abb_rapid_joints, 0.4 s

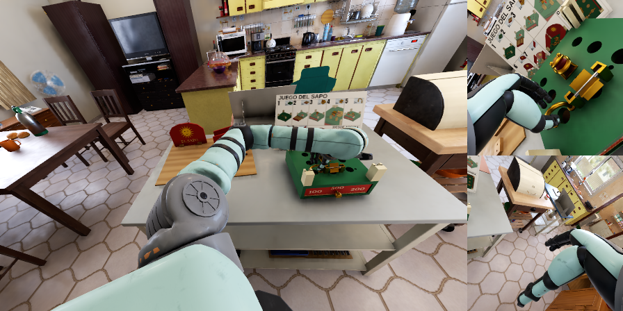R joints 144 65 -85 95 -112 112 -155, 444 -121 534, 0 0 -100, 100 0 0, 81, tips 13 -10 103, 18 89 104, 3 90 105. L joints 62 63 -52 101 95 -136 155, 533 353 134, -5 5 -100, -46 -89 -3, 22, tips 13 -22 104, 18 -56 105, 4 -56 105. Torso joints 239. Base. Head 64 36. Camera 100 79 575, 27 73 -63, 89 -44 -12
T_ROB_R: MoveAbsJ [144.0,65.1,-84.8,95.3,-111.9,111.6,-155.1], vmax, fine, tool0;
T_ROB_R: g_MoveTo 80.6;
T_ROB_R: Set_thumb [12.6,-10.3,103.3];
T_ROB_R: Set_index [17.8,89.0,104.3];
T_ROB_R: Set_middle [3.4,89.6,105.3];
T_ROB_L: MoveAbsJ [61.8,63.0,-52.1,100.8,94.6,-136.3,154.6], vmax, fine, tool0;
T_ROB_L: g_MoveTo 22.1;
T_ROB_L: Set_thumb [13.0,-21.7,104.1];
T_ROB_L: Set_index [17.7,-56.4,104.8];
T_ROB_L: Set_middle [3.6,-56.4,105.4];
Set_torso [239.5];
Set_base [0.0,0.0,0.0];
Set_head [64.0,36.2];

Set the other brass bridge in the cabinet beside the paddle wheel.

T_ROB_L: MoveAbsJ [66.4,65.2,-52.8,101.6,101.5,-140.1,156.6], vmax, fine, tool0;
T_ROB_L: g_MoveTo 22.6;
T_ROB_L: Set_thumb [13.1,-21.4,104.1];
T_ROB_L: Set_index [17.7,-56.6,104.8];
T_ROB_L: Set_middle [3.6,-56.6,105.3];
Set_head [63.9,36.2];
